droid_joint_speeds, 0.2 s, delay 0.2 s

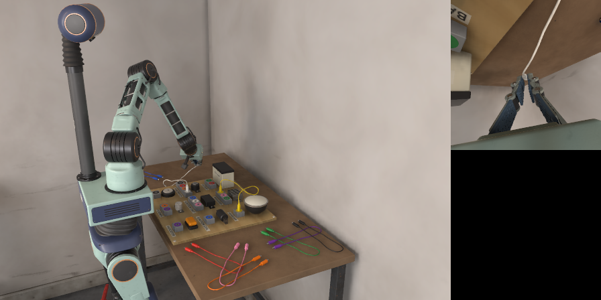R joints -62 51 -27 118 -34 -45 -145, 467 432 82, 41 63 -66, -84 55 1, 10. Torso joints 450. Base. Camera -218 -1410 873, 39 85 -35, 91 -42 -1

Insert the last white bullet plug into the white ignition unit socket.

[0.52, -0.63, 0.60, 0.08, -1.52, 0.94, 1.24, 1.00, -0.001, 0.000, 0.000, 0.00]
